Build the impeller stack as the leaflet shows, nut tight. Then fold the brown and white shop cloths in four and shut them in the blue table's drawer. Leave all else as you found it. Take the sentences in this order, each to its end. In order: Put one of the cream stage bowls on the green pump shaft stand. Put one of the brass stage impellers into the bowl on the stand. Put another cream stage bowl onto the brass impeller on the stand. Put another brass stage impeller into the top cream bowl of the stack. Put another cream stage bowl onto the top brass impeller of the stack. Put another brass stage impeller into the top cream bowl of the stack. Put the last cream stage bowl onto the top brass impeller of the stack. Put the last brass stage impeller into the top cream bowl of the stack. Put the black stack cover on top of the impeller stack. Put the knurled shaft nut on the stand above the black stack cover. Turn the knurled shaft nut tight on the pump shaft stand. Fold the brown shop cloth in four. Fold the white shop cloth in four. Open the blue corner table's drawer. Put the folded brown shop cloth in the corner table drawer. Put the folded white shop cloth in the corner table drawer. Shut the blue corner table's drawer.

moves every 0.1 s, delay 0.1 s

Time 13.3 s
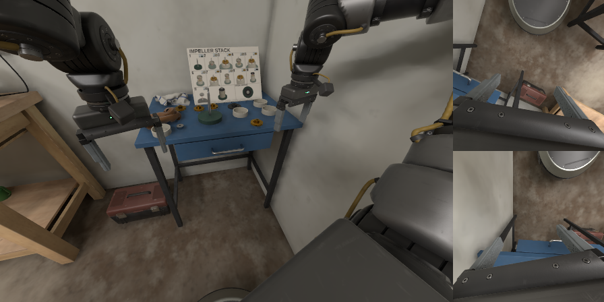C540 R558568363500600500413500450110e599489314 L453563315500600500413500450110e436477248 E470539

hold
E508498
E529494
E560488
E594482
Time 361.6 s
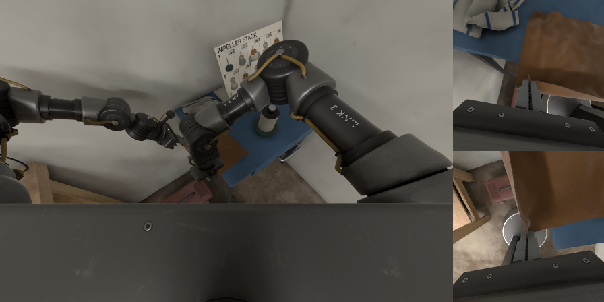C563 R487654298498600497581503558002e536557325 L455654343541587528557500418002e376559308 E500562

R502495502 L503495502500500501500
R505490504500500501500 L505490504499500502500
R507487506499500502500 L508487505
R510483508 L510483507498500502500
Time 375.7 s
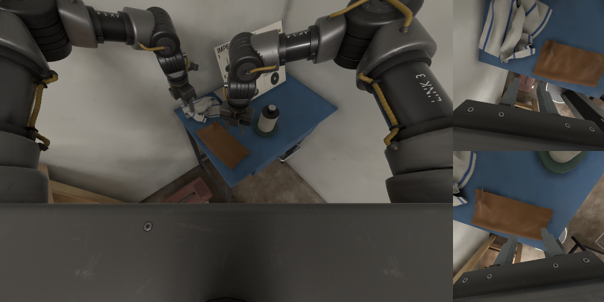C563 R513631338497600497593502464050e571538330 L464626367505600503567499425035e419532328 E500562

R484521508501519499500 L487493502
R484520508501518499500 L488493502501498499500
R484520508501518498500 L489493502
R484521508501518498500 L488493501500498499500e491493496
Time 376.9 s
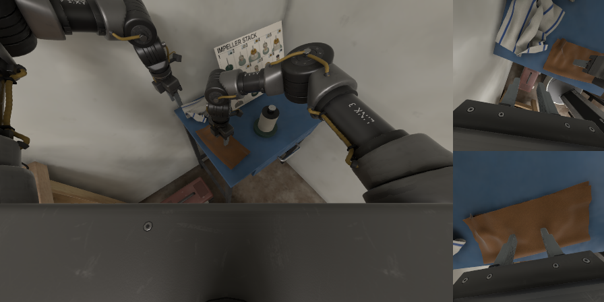C563 R500657345501600499564499423050e551560329 L453620369507600505571499429035e408528324 E500562

R500508499 L498499500
R500504500
hold
hold
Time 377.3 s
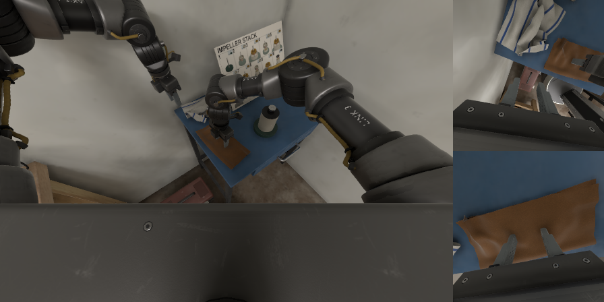C563 R500660345501600500564499423050e550562328 L452619369507600505571499429035e408527324 E500562

hold
R500500500
R500502500
R501503500
R500504500
R500503500
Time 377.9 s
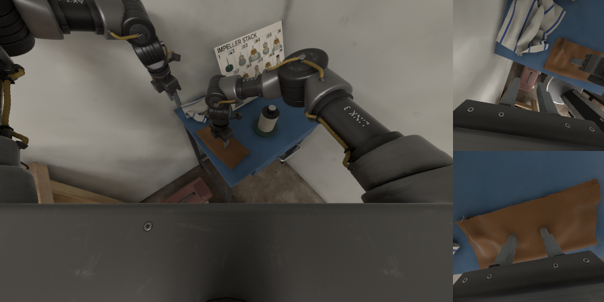C563 R500661345501600500564499423050e550563328 L452619369507600505571499429035e408527324 E500562

R500503499
R500502499
R500502500
hold
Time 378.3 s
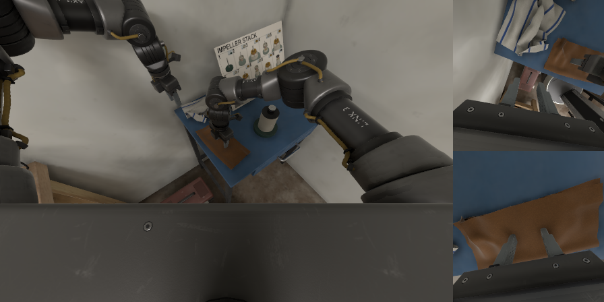C562 R500662345500600500564500423050e550563328 L452619369507600505571499429035e408527324 E500562

hold
R500502499500500500493
hold
R500503500
R501503500499500500493
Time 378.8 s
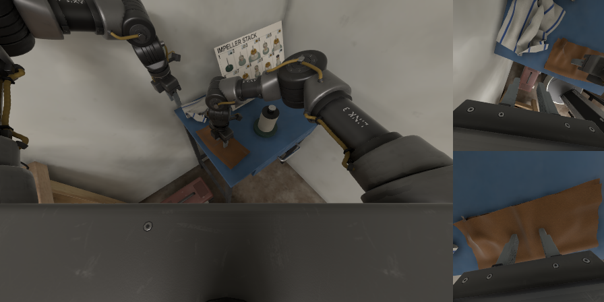C562 R500662345500600500564500423043e550563328 L452619369507600505571499429035e408527324 E500562

hold
R501503499500500500493
hold
R501504499500500500493
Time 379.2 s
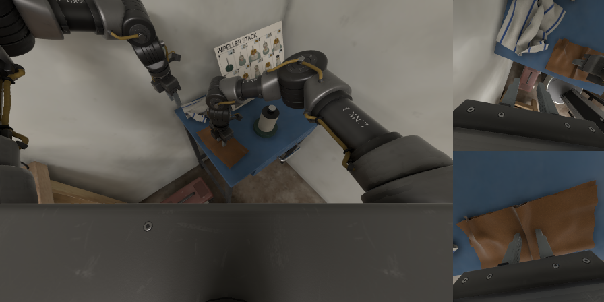C562 R500662345500600500564500423030e550563328 L452619369507600505571499429035e408527324 E500562

hold
R500503500500500500493
hold
R500504500500500500493
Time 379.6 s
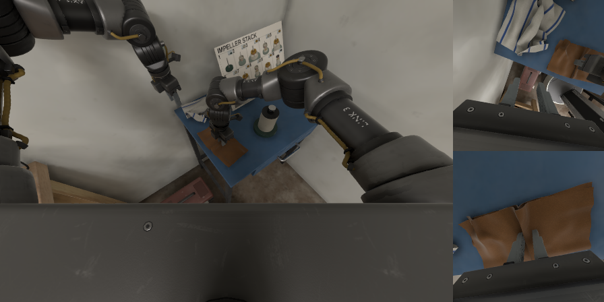C562 R500662345500600500564500423017e550564329 L452619369507600505571499429035e408527324 E500562

hold
R500503500500500500496
hold
R501504500500500500497
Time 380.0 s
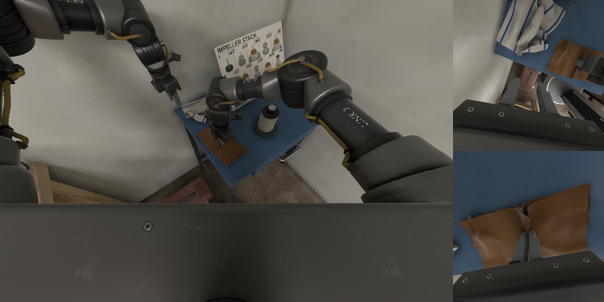C562 R500662345500600500564500423005e550564329 L452619369507600505571499429035e408527324 E500562

hold
R501503500
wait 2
R501504500499500499504
hold
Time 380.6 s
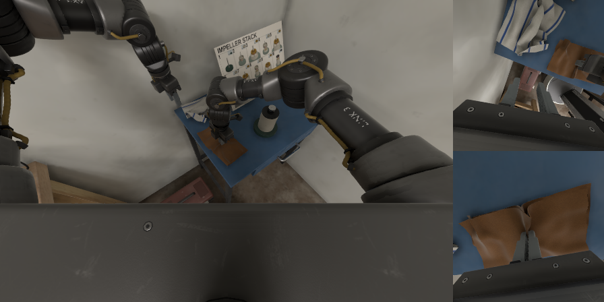C562 R500662345500600500564500423004e551563329 L452619369507600505571499429035e408527324 E500562

hold
R501503500500500500500
hold
R501504500
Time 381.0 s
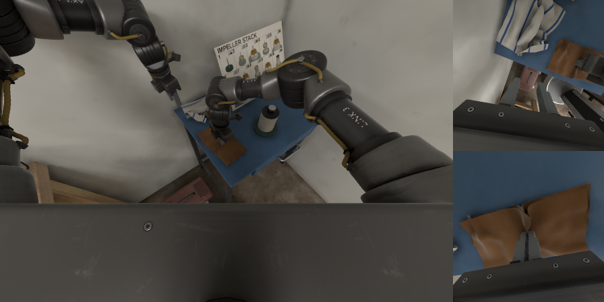C562 R500662345500600500564500424004e550563328 L452619369507600505571499429035e408527324 E500562

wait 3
R501503500
hold
R501504500
hold
hold
R501501500
R501497500
R500491500
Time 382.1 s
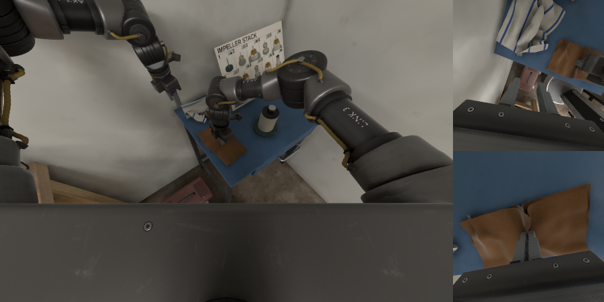C562 R500662345500600500564500424004e550563329 L452619369507600505571499429035e408527324 E500562

R500483500
R500477500 L500499499500499500500
R500474499
R500473499 L500500500
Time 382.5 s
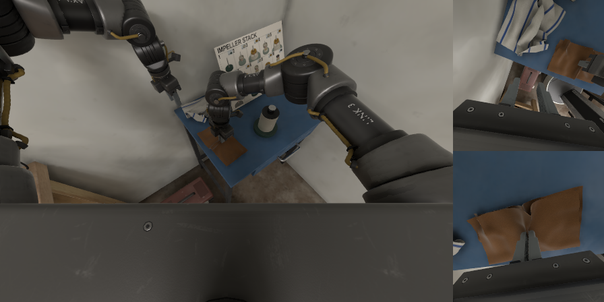C562 R500656345500600500564500424004e551560329 L452619369507600505571499429035e408527324 E500562

R500472500
R500472501e501475502
R500473500e500470501
R500473499e501472500
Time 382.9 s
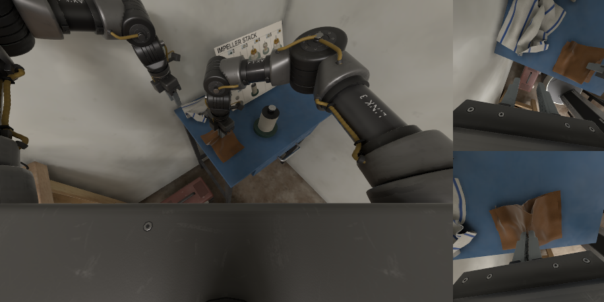C563 R500645345500600500564500423004e553551330 L452619369507600505571498430035e408527324 E500562

R500473499500501500500e501478499
R501473500e501475498
R501473501e500472497
R500475500e500476497
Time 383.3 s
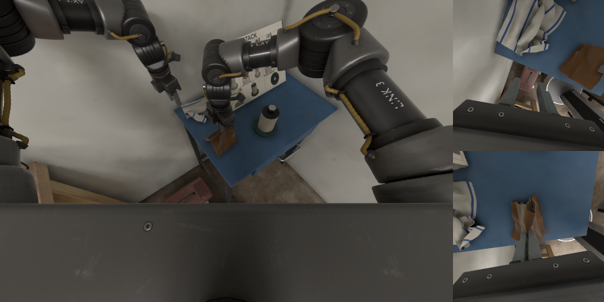C563 R500634345500600500564500423004e553541329 L452619369507600505571499430035e408527324 E500562

R500479499e502484498
R500485500e500488498
R500491500e500494499
R500495500e500495499
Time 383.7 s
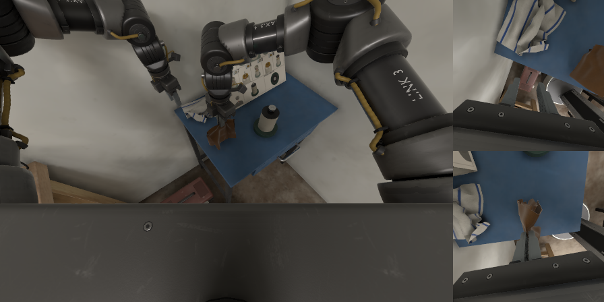C562 R500625345500600500564500423004e554533329 L452619369507600505571499430035e408527324 E500562

R500498500e500499500
hold
hold
hold
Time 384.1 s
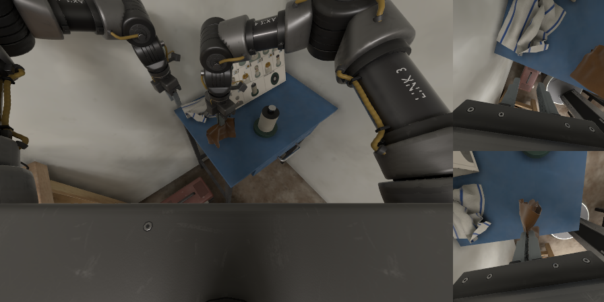C563 R500624345500600500564500423004e554532328 L452619369507600505571499430035e408527324 E500562

hold
hold
hold
hold
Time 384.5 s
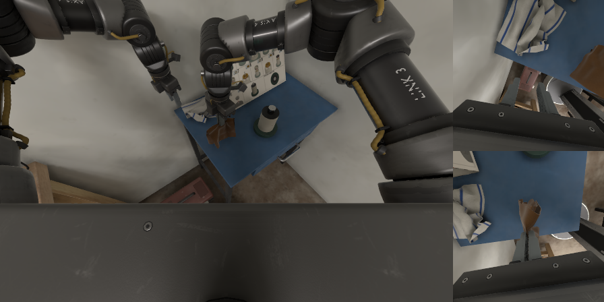C563 R500624345500600500564500423004e554532328 L452620369507600505571499430035e408527324 E500562

hold
hold
hold
hold
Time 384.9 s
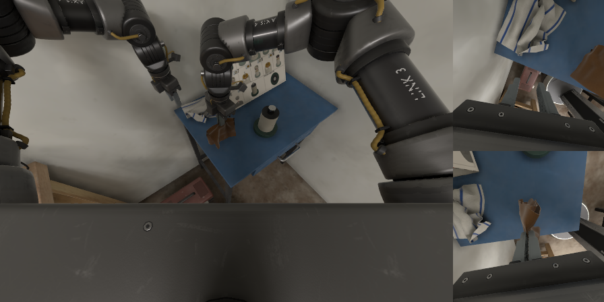C563 R500624345500600500564500423004e554532328 L452620369507600505571499430035e408527324 E500562

hold
hold
hold
hold
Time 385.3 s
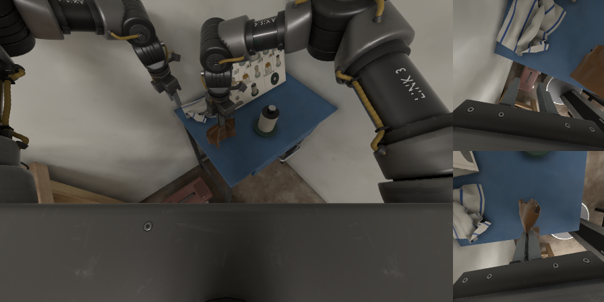C563 R500624345500600500564500423004e554532328 L452620369507600505571499430035e408527324 E500562

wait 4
R501499500
R502495501
R504489502
R508480505
R512471507500501500500e510474495
R516462510e513464492
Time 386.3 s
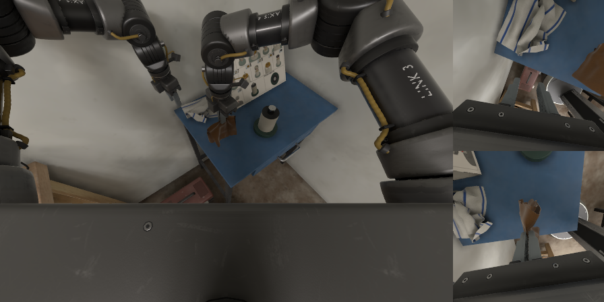C563 R501620346500600500564500423004e556530328 L452620369507600505571498430035e408527324 E500562

R519458512500502500500e515465491
R524458515e518471492
R527463518500502500500e519474491
R531468521500502500500e517471489
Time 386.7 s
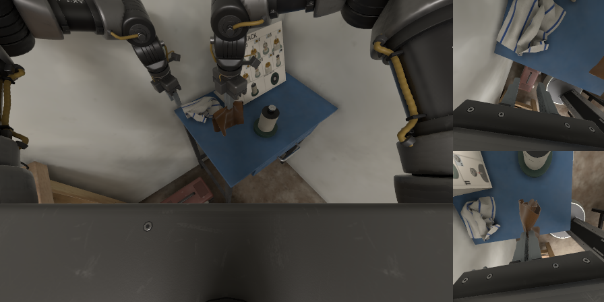C562 R509604351500600500562500422004e562516325 L452619369507600505571499430035e408527324 E500562

R534471523500502500500e517474489
R537474524500502499500
R538479526
R539486527500501500500
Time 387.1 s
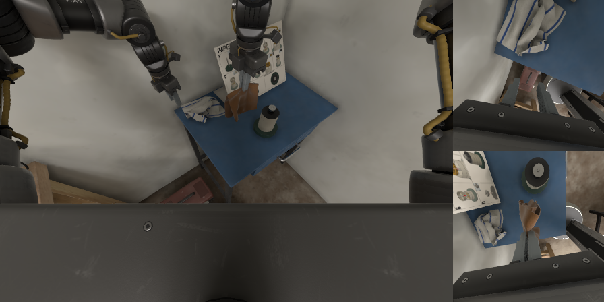C562 R522592359500600500560500420004e569507321 L452619369507600505571499430035e408527324 E500562

R541491528500502500500
R542496528
R542498529
R542500529
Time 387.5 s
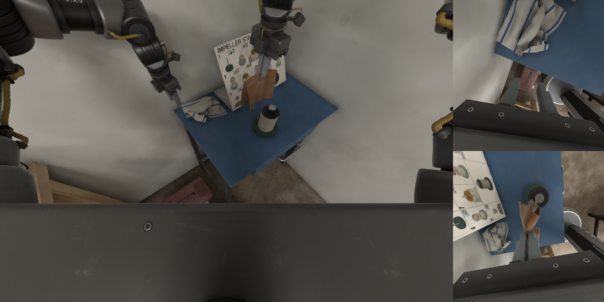C563 R538588370500600500559500419004e575506320 L452619369507600505571499430035e408527324 E500562

R542502529501501500500
R540506528
R540511528
R538518527502500500500
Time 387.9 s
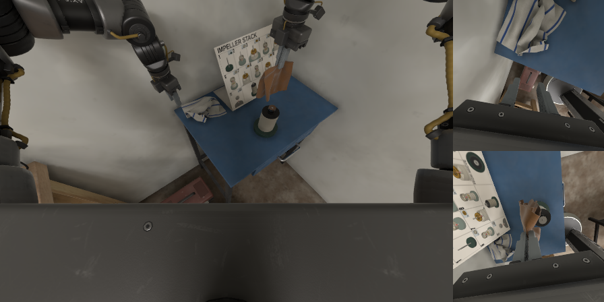C562 R555589381499600500558500419004e577510322 L452619369507600505571499430035e408527324 E500562

R537523526e506530510
R536526524503500501500
R536528523
R533531522503500502500
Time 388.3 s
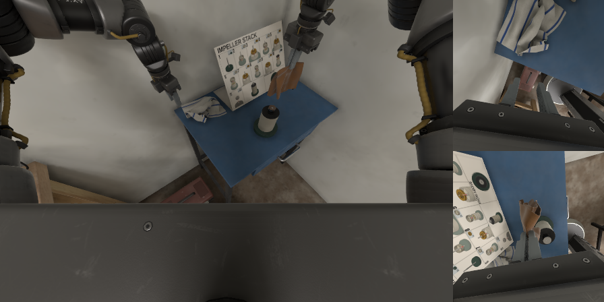C563 R570597392499600502558503419004e578520326 L452619369507600505571499430035e408527324 E500562

R527534519504500502500
R522539513505501503500
R516543507505501504500e526529502
R512545502506500505500e535527498
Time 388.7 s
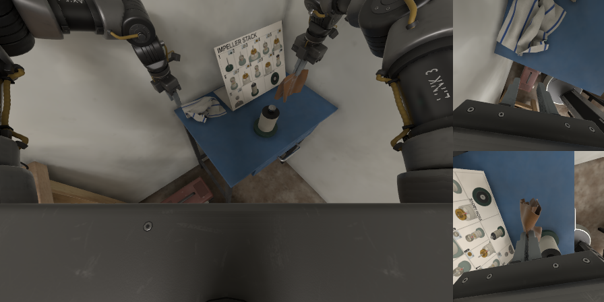C563 R582611399496600506558508419004e581533329 L452619369507600505571499430035e408527324 E500562

R510544497507500505500e545523493
R510536493508500505500e555517488
R510529489508500506500e557513484
R512522485509500506500
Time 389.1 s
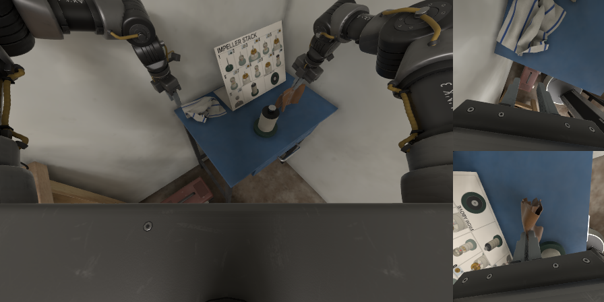C563 R586628398490598515557518420004e597543326 L452619369507600505571498430035e408527324 E500562

R512518483509500507500
R513516482509500507500
R513515481509500507500
R513515481509500507500
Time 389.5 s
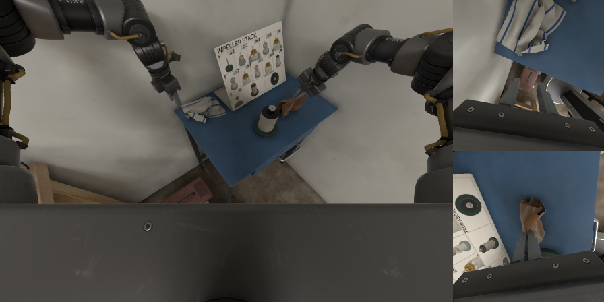C562 R591637392482595527555533423004e619547317 L452619369507600505571499430035e408528324 E500562

R513516481510500508500
R513516482511500508500
R513516482511500509500
R513515482511499509500
